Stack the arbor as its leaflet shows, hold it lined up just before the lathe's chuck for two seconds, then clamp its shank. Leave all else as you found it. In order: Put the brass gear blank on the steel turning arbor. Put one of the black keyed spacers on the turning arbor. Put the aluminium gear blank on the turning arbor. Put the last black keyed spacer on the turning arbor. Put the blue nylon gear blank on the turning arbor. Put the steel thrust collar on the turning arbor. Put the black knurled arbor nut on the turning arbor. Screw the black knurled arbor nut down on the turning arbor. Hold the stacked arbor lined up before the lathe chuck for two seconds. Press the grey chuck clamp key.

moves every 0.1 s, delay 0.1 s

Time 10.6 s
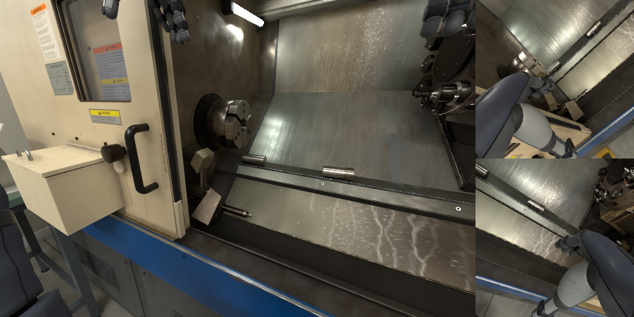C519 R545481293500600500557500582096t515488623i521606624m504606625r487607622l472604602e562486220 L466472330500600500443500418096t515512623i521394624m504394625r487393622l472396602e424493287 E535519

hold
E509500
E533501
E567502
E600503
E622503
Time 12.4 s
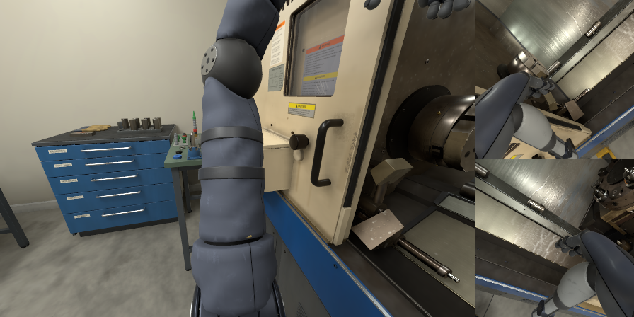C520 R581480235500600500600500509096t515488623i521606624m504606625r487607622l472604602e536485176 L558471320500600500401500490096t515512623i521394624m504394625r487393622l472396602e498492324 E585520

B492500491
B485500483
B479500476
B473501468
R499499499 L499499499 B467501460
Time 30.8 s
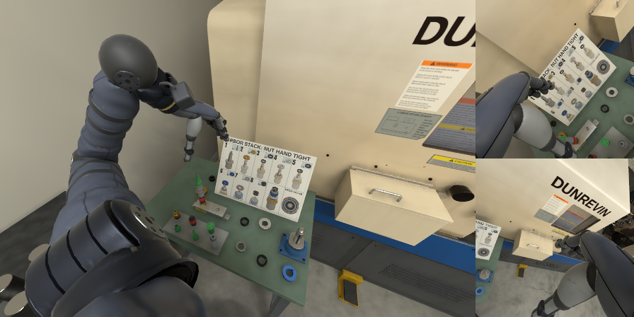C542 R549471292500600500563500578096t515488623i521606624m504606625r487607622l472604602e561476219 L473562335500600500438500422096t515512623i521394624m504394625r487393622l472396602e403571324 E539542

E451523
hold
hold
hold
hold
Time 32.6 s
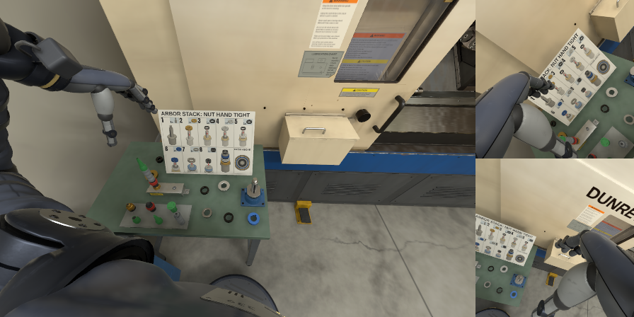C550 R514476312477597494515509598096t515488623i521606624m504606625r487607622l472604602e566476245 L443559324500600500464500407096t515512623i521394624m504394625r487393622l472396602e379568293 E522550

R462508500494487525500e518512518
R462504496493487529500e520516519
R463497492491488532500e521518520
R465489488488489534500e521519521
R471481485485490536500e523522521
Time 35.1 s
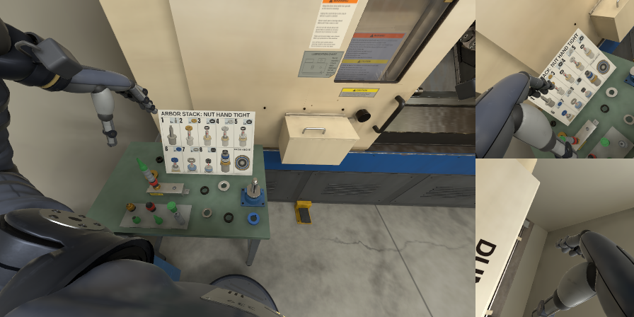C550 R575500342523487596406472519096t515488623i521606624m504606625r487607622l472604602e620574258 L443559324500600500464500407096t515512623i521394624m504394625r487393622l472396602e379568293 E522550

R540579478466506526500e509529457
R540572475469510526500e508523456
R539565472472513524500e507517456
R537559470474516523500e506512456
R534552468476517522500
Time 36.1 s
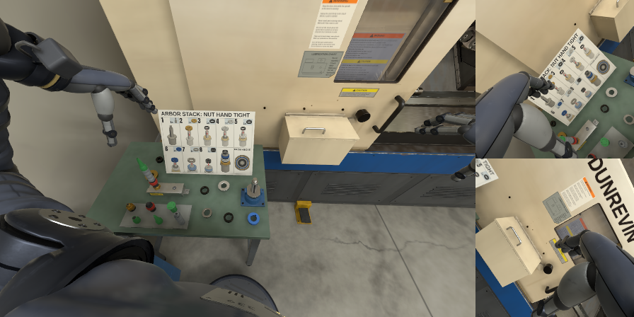C550 R610571310516588545467462586096t515488623i521606624m504606625r487607622l472604602e627592213 L443559324500600500464500407096t515512623i521394624m504394625r487393622l472396602e379569293 E522550

R512522471485515510500e503489474
R510519473487514509500e502488478
R508516476488514507500e503488480
R506513479489512506500e503488483
R505511481490511505500e502489486
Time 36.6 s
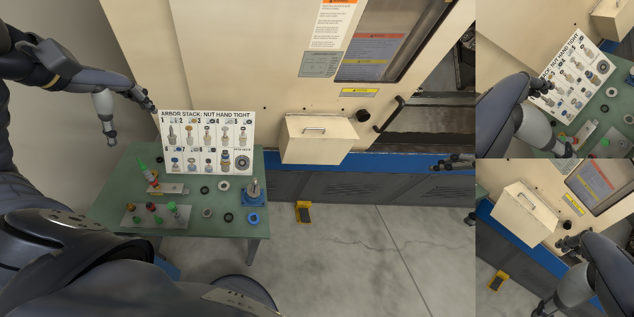C550 R616583294507598517499483598096t515488623i521606624m504606625r487607622l472604602e628587199 L443559324500600500464500407096t515512623i521394624m504394625r487393622l472396602e379568293 E522550

R504509483492509504500e501491488
R503507486494508503500e501492490
R502506489495507503500e501493493
R501504492496505502500e501493495
R501502494497503501500
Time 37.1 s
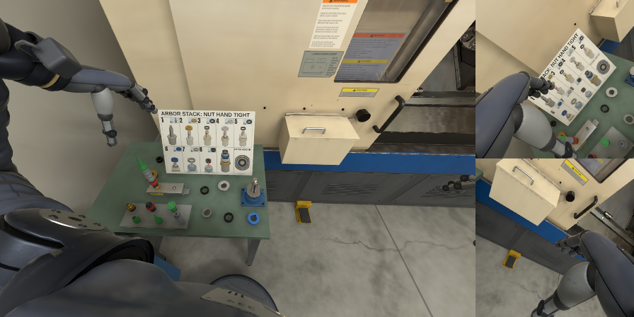C550 R618588285501600503517497598096t515488623i521606624m504606625r487607622l472604602e628582193 L443559324500600500464500407096t515512623i521394624m504394625r487393622l472396602e379568293 E522550

R501501496498502500500
hold
hold
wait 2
Li501500500r500507501l500501500
Li502500500m501500500r500533498l502518507
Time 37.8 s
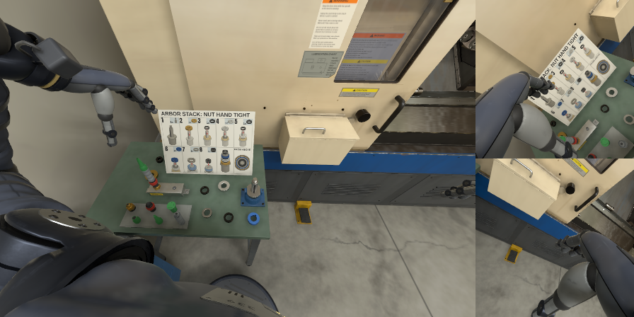C550 R618588283500600500520500598096t515488623i521606624m504606625r487607622l472604602e629581192 L443559324500600500464500407096t515512623i521394624m504394625r487393622l472396602e379568293 E522550

Lm502500500r502561474l505549500
Li502500500r502553453l507561474
Lr504527453l505541452
Ll503513463
Lr500501492l500500483
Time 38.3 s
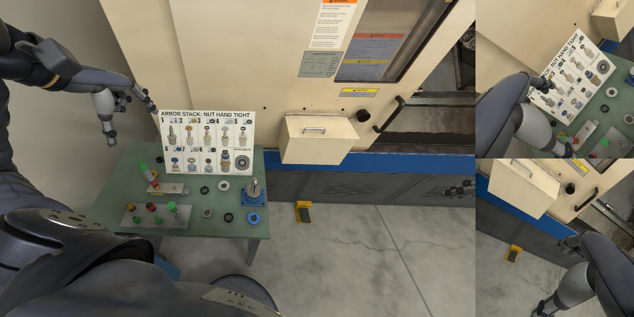C550 R618588283500600500520500598096t515488623i521606624m504606625r487607622l472604602e629581192 L443559324500600500464500407096t515512623i524395624m506394625r490460578l479462578e379568293 E522550

Lr500500498
Lr500500498l500499497
L500500502499501500500r500500498l501500499
L499501505498504500500r500500498l501500499
L498502508497507500500
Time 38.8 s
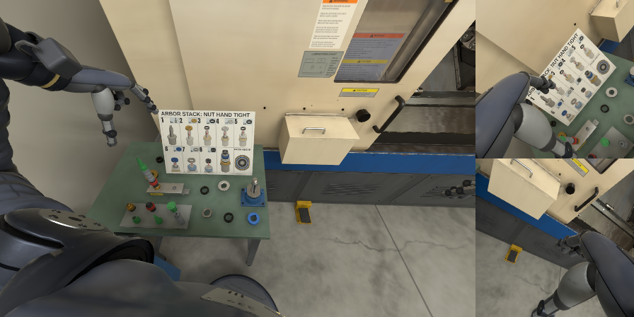C550 R618588283500600500520500598096t515488623i521606624m504606625r487607622l472604602e629581192 L443559324500600499463500407096t515512623i524395624m506394625r490460568l479461560e379568293 E522550

L497504512496510500500e500503498
L496506517495512500500r500499499e499503497
L494508521495514499500e499503496
L492511525495516498500e500506497
L489516528496517497500e501508497
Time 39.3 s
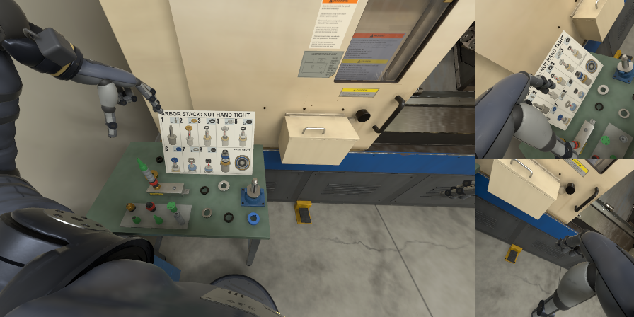C550 R618588283500600500520500598096t515488623i521606624m504606625r487607622l472604602e629581192 L441562331500600491446492416096t515512623i524395624m506394625r490460566l479461560e378570292 E522550

L486521532497517496500e501508497
L483526534498516496500e500506496
L479531535500515495500e499507494
L475537535501514495500e499508493
L472544533503512496500e500508494
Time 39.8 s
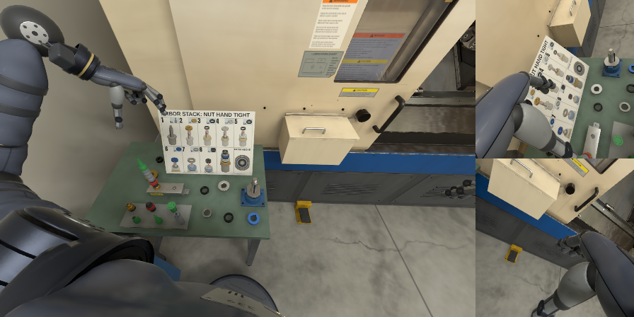C550 R618588283500600500520500598096t515488623i521606624m504606625r487607622l472604602e629581192 L433574348503599485423493437096t515512623i524395624m506394625r490460566l479461560e378573290 E522550

L469548531504511497500e500508494
L466551526505509498500e499507493
L464551521506507499500e499507492
R500500500 L463551516506506500500e499506492
L463549511506505501500e499505493
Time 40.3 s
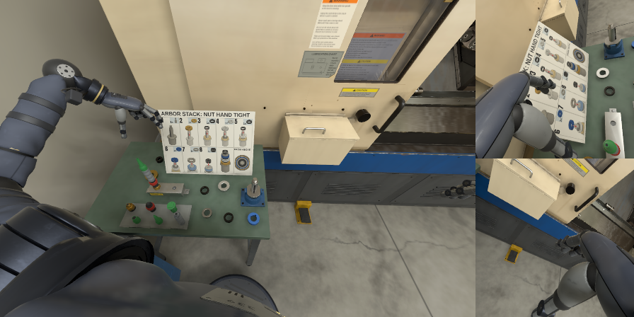C550 R618589283500600500520500598096t515488623i521606624m504606625r487607622l472604602e629581192 L416600363506599490412501453096t515512623i524395624m506394625r490460566l479461560e378577286 E522550

L464545507506504503500e499505493
L468539503505503504500e499504494
L473532500504502504500e498502495
L479524499503502503500e499501496
L485516499502501502500e499500498
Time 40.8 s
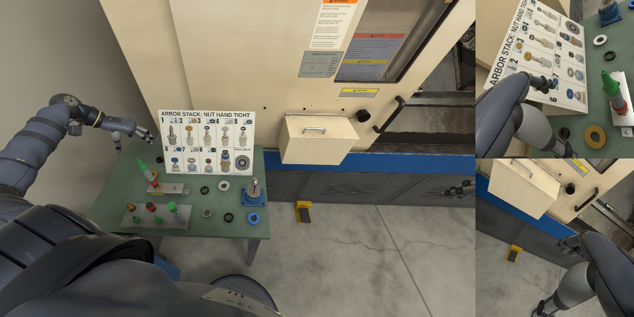C550 R618589283500600500520500598096t515488623i521606624m504606625r487607622l472604602e629581192 L398623367502600498409501459096t515512623i524395624m506394625r490460566l479461560e377579283 E522550

L492508499e499499499
L497503499e500501499
hold
hold
L501512501500502501500t500498501i500503501m500502500
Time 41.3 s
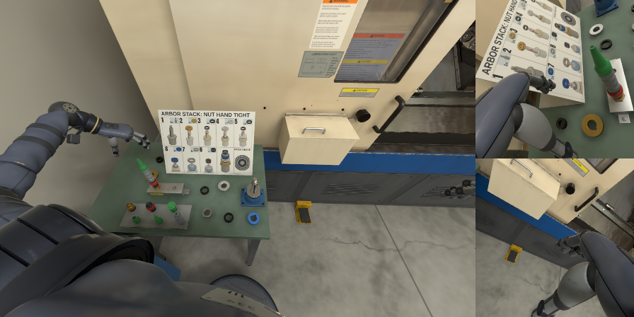C550 R618589283500600500520500598096t515488623i521606624m504606625r487607622l472604602e629581192 L393628367501600500408500460096t515512623i524395624m506394625r490460566l479461560e377580283 E522550

L501525501t500490501i500508501m500510500
L502529501500502500500t500489501m500512500
L502526501501502500500t500494500i500505500m500505500
L501525501501502500500t500496500i500504500m500504500
L501525500500502500500t500495501i500502500
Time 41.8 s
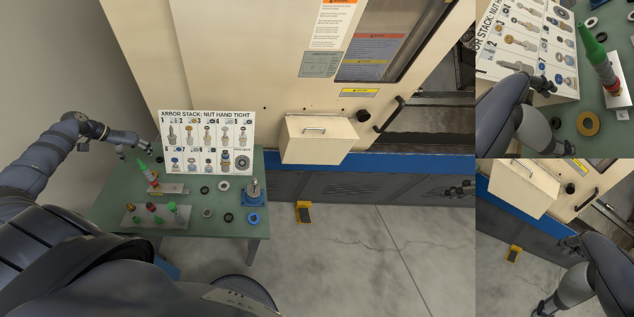C550 R618589283500600500520500598096t515488623i521606624m504606625r487607622l472604602e629581192 L394639367500600500407500463083t515502624i524403625m506404625r490460566l479461560e380584284 E522550

L501524501500502500500t500485501i499506501m500508500r500500498l500499498
L501523501500502500500t499500500i500502500m500501500r500501500l500499500
L501523501500502501500t500504499r500500501
L501523500500502501500r500500501l500500501
L501522500501502500500
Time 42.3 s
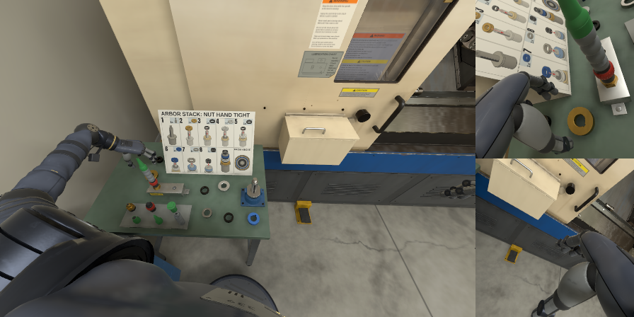C550 R618589283500600500520500598096t515488623i521606624m504606625r487607622l472604602e629581192 L394652367500600500406500467074t515497625i524408626m506408625r490460566l479461559e384590287 E522550

L501521500501502500500
L501514501
hold
hold
hold
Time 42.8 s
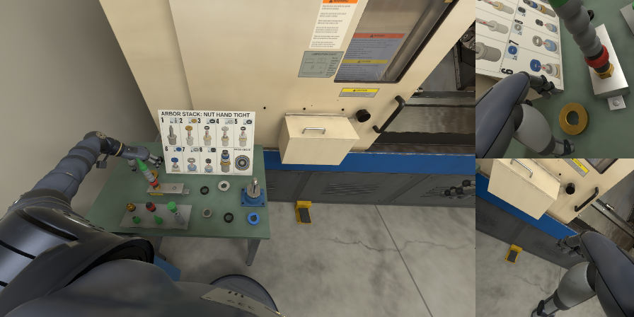C550 R618589283500600500520500598096t515488623i521606624m504606625r487607622l472604602e629581192 L395660368500600501405500469077t515499624i524407626m506407625r490460566l479461560e388594290 E522550

hold
hold
L499500499
hold
hold
L500499500
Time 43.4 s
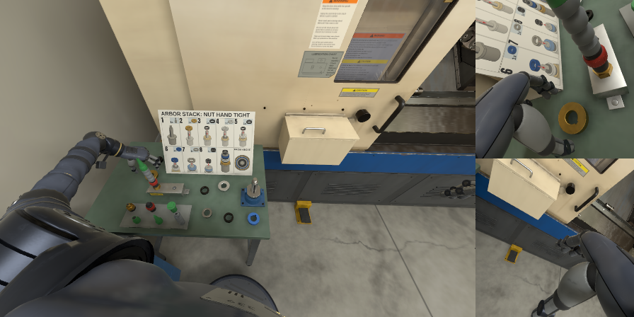C550 R618589283500600500520500598096t515488623i521606624m504606625r487607622l472604602e629581192 L395660367499600501405500469077t515499624i524407626m506407625r490460566l479461560e388594289 E522550

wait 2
L500510500t500496500i500501500m500501500
L501519499t500491501i500503500m500504500r500500498l500500499
L502520499499500499500t500499500i500501500m500502500r500500499l500501500
L501516500
L500513500r500500501l500500501
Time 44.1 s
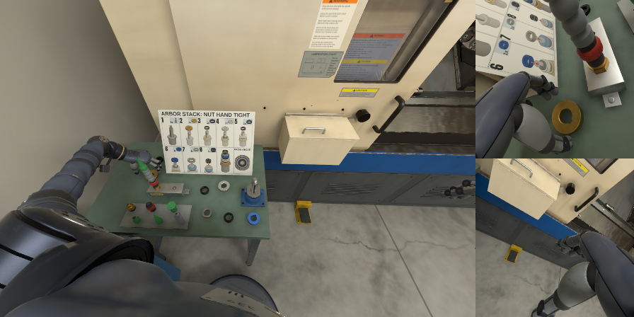C550 R618589283500600500520500598096t515488623i521606624m504606625r487607622l472604602e629581192 L395666367500600500405500469069t515494625i524409626m506410625r490460565l478461559e391596291 E522550

L500512500
L500511500
L501510500
L501506500
L500506499
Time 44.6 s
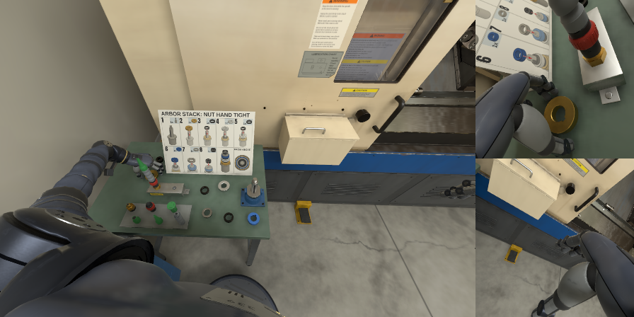C550 R618589283500600500520500598096t515488623i521606624m504606625r487607622l472604602e629581192 L395672368500600500405500469073t515498624i524409626m506410625r490460566l478461560e394599294 E522550

Lm501498501
hold
L499505499t500494501i500504500m500504501
L499503499t499493501m500505501
L500500499i500504500m500505500
Lt500496500i500504500m500505500
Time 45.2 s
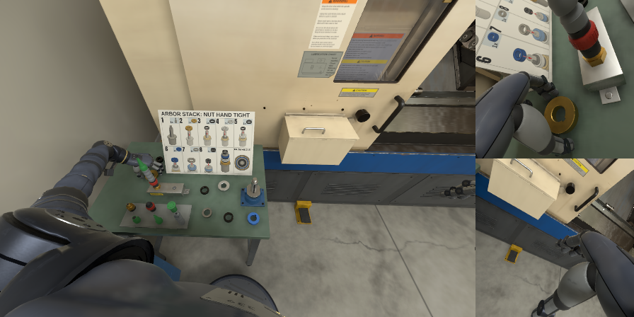C550 R618589283500600500520500598096t515488623i521606624m504606625r487607622l472604602e628582193 L395671368500600500405500469070t515496625i524412626m506411625r490460566l478461560e393599294 E522550

Lt500497500i500505500m500505500
Li500504500m500505500
Lt500496500i500505500m500505500
Li500505500m500505500
Li500505500m500505500
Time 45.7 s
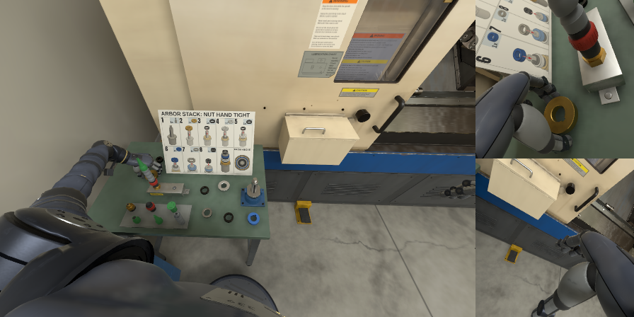C550 R618589283500600500520500598096t515488623i521606624m504606625r487607622l472604602e629581192 L395671367500600500405500469058t515492625i524418626m506419625r490460566l478461560e393598293 E522550

Lt500496500i500499500m500505500
Lt500496500m500505500
Lt500496500m501500500
L499501499i500503500m500502500
Lt501491499i499506499m500505498r500500498l501500498
L499499500t501485498i499509499m500509498r500500497
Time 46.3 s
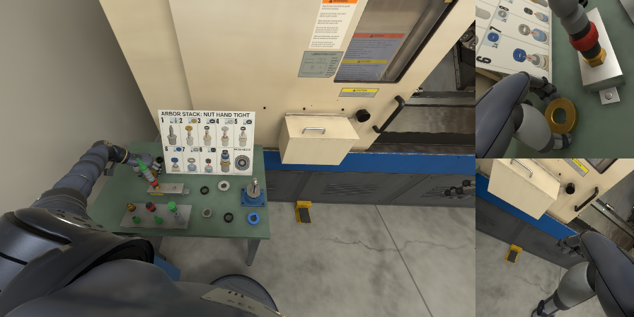C550 R618589283500600500520500598096t515488623i521606624m504606625r487607622l472604602e629581192 L395671367500600500405500469053t515489625i524420626m506423626r490460566l478461560e393598293 E522550

L499488500t502483498i499508499m500510497r500500497l501500497
L500474501t501482498i500509499m500511498r500500497
L500461501r500500497l501500497e481483489
L500453499r500500497e479478489
L500447499i499508499r500500497l500500498e480476490
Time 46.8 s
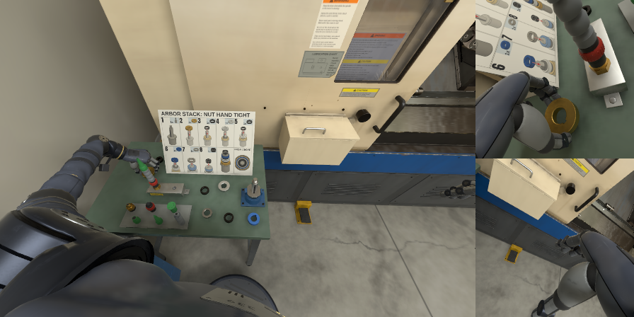C550 R618588283500600500520500598096t515488623i521606624m504606625r487607622l472604602e629581192 L395662367500600500405500469049t515488624i524423625m506425626r490460562l479461556e389595290 E522550

L501445500t501481497r500500497l500500498e482475492
L500444500
L500444500r500499498l500499498
L500444500
L502444499
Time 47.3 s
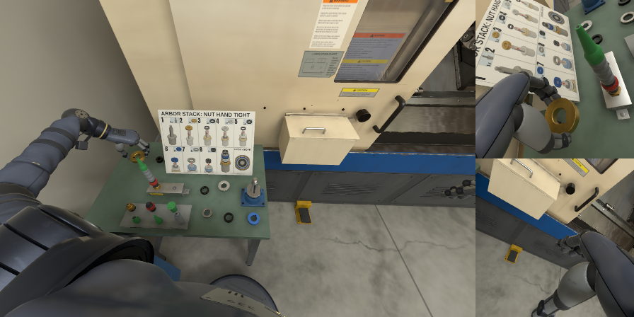C550 R618588283500600500520500598096t515488623i521606624m504606625r487607622l472604602e629581192 L395633367500600500405500469049t515488624i524423625m507425626r491460558l479460553e379581286 E522550

L510447495500499500500r499499499l500499499
L521452490500498500500
L532463484499497500500
L541473481499496500500r500498499l500499499
L548484480499494500500
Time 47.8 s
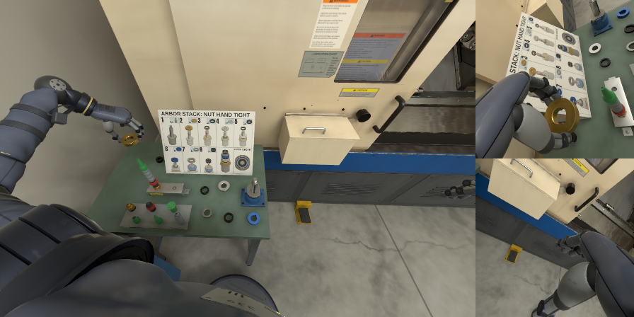C550 R618588283500600500520500598096t515488623i521606624m504606625r487607622l472604602e629581192 L403607364500600500406500466049t515488624i524423625m507425626r490459556l478459551e376576282 E522550

R500500500 L551492480500492499500e500511488
L552500483500491499500
L552506486500490499500
L552511489500488499500
L553514491500488499500
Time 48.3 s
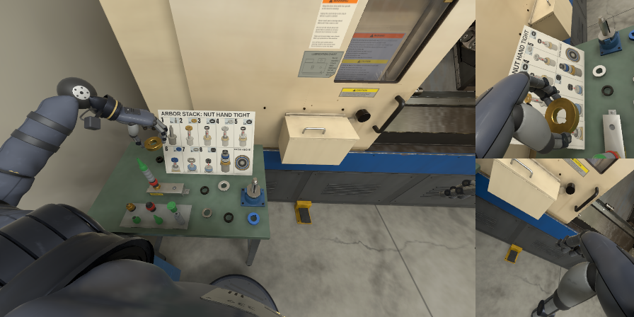C550 R618589283500600500520500598096t515488623i521606624m504606625r487607622l472604602e629581192 L430604354500600500412500453049t515488624i524423625m507425626r490457556l478458551e376581278 E522550

L554515492500488500500
L553515492500488500500
L546513492500489499500e503480523
L538512493500490499500e511507520
L536511494500491499500e521534519
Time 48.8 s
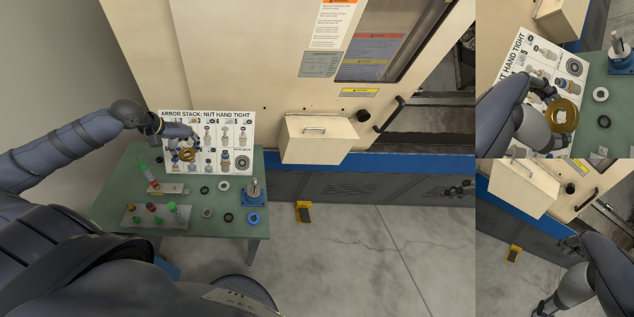C550 R618589283500600500520500598096t515488623i521606624m504606625r487607622l472604602e629581192 L457613350499600499424499435049t515488624i524423625m507425626r490457556l478458551e376572286 E522550

L544513494500490499500e533550522
L550515493501488500500e544554524
L554515492501488500500
L554514491500488500500
R501500499 L553514490500488500500
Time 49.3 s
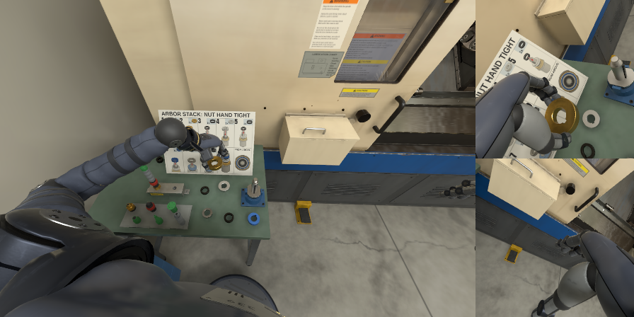C550 R618589283501600500520500598096t515488623i521606624m504606625r487607622l472604602e629581192 L482621346500600500439500421049t515488624i524423625m507425626r490457556l478458551e396597298 E522550

L552514490500488500500e557530516
L549513491501488500500e554523513
L544512493501489500500e550519508
L535510494500492500500
L525507495500494500500
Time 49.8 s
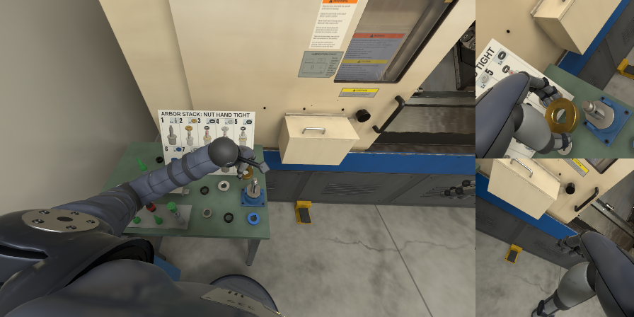C550 R618589283500600500520500598096t515488623i521606624m504606625r487607622l472604602e629581192 L508628341500600500458500409049t515488624i524423625m507425626r490457556l478458551e425612305 E522550

L512503497
hold
L499499500t501482498m499511497
hold
hold
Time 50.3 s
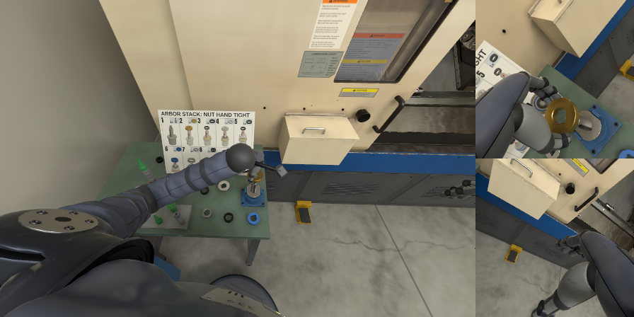C550 R618589283500600500520500598096t515488623i521606624m504606625r487607622l472604602e629581192 L515630340500600500463500407049t515488624i524423625m506425626r490457556l478458551e433615306 E522550

hold
L501499500
hold
hold
L500501500
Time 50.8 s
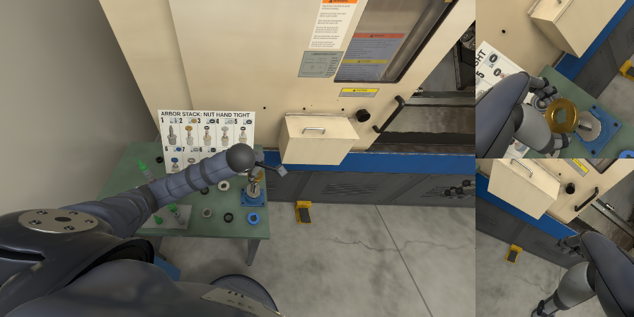C550 R618589283500600500520500598096t515488623i521606624m504606625r487607622l472604602e629581192 L515630340500600500462500407049t515488624i524423625m506425626r490457556l478458551e433615306 E522550

L501507498
L501514497
L501515497
L500513499
L500511500
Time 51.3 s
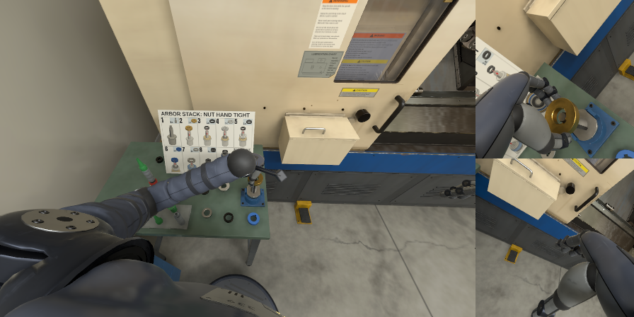C550 R618589283500600500520500598096t515488623i521606624m504606625r487607622l472604602e629581192 L516635340500600500462500407049t515488624i524423625m506425626r490457556l478458551e432616303 E522550

L500510500
L500510499
L500511499
L500516500
L500520500
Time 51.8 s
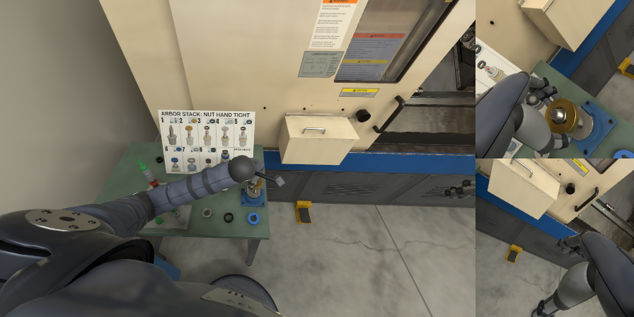C550 R618589283500600500520500598096t515488623i521606624m504606625r487607622l472604602e629581192 L516641340500600500462500407049t515488624i524423625m506425626r490457556l478458551e431618301 E522550

L500522499
L500522500
L500519500
L500513500e497500498
L500506499e498499501
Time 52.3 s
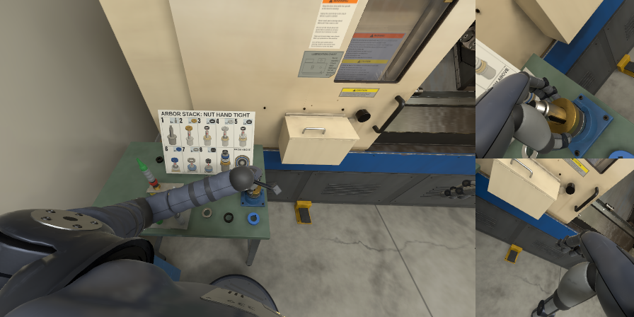C550 R618589283500600500520500598096t515488623i521606624m504606625r487607622l472604602e629581192 L516653340500600500462500407049t515488624i524423625m506425626r490457556l478458551e429620297 E522550

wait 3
L500501500t500490499i499504499m500505498
Lt500499500i500500501m500501500
L500500500t500501500i500498500m500498500
Lt500502500i500497500m500497500
Lt500503500i500496500m500496500
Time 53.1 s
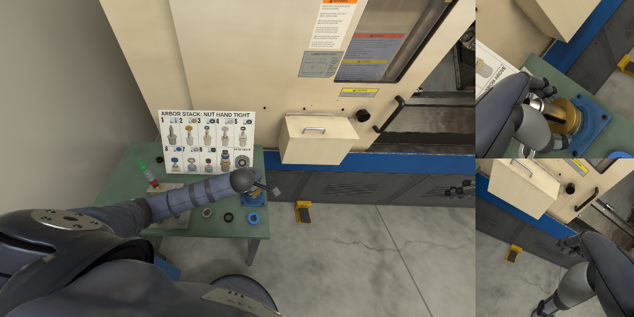C550 R618589283500600500520500598096t515488623i521606624m504606625r487607622l472604602e629581192 L516654340500600500462500407052t514490624i524422626m506424625r490457556l478458551e429620297 E522550

Lt500507500i500492500m500489500r500501502l500501501
Li500491500m500488500r500503503l501503503
Lt501503500m500492500r500502506l500501504
Lr500501504l500501503
Lt500499500m501500500l501501505
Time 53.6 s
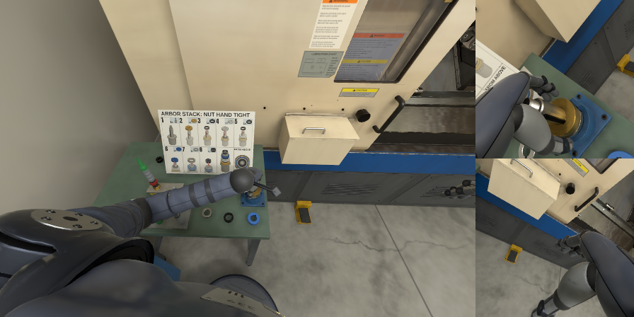C550 R618589283500600500520500598096t515488623i521606624m504606625r487607622l472604602e629581192 L516654340500600500462500407070t515497624i524412626m506411625r490460559l478460553e429620297 E522550

Lt500499500r500500502
Ll501500504
L500494500r500500502l500500502
L499483500r500500502
L499472500r500500502
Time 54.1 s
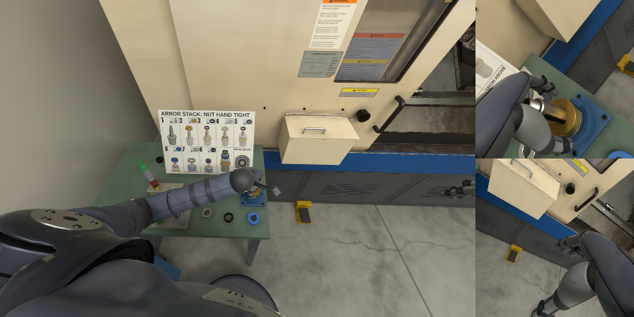C550 R618589283500600500520500598096t515488623i521606624m504606625r487607622l472604602e629581192 L516654340500600500462500407070t515496624i524411626m507411625r490460563l479461559e429619298 E522550

L500464500r500500502
L500461499
L500460500500501500500
L500468500500507500500
L500481500500516501500
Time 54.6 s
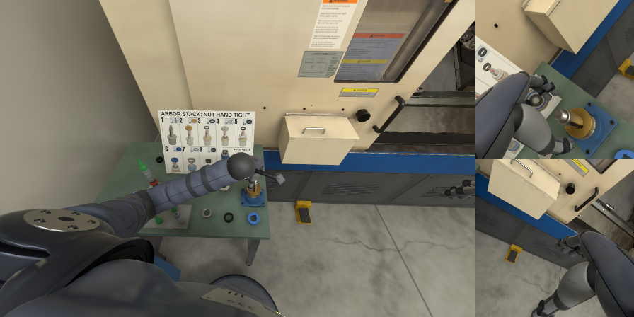C550 R618589283500600500520500598096t515488623i521606624m504606625r487607622l472604602e629581192 L516635340501600500462500408070t515496624i524411626m507411625r490460566l479461560e432616303 E522550

L500492500500521501500
L499498501500521500500
L499500501500516499500
L500500500
hold
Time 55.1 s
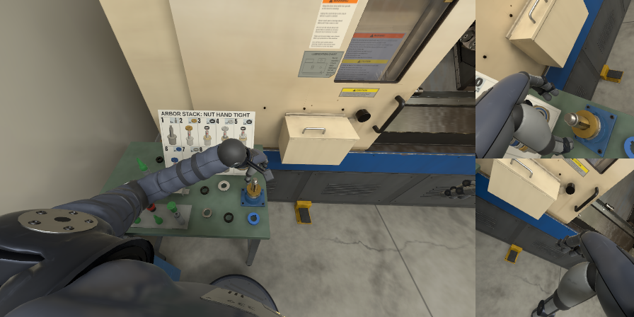C550 R618589283500600500520500598096t515488623i521606624m504606625r487607622l472604602e629581192 L516630340500600501435500424070t515496624i524411626m507411625r490460566l479461560e426611307 E522550

hold
hold
hold
Le505507494
Le513517484
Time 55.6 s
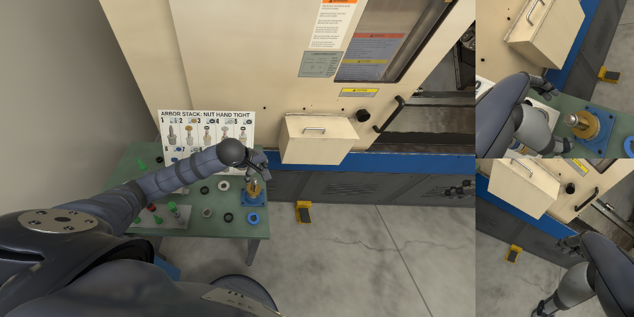C550 R618589283500600500520500598096t515488623i521606624m504606625r487607622l472604602e629581192 L516630340500600500434500425070t515496624i524411626m507411625r490460566l479461560e426611307 E522550

Le518523478
Le521523476
Le519518479
hold
hold
